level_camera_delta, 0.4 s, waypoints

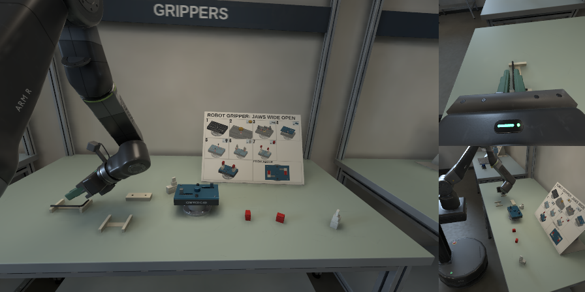R -422 335 511, -85 52 -4, -5 0 100, 9. Base. Camera 396, 1 32 95, 100 -4 0

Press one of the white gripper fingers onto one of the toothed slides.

R500496501500500500514 B500500500
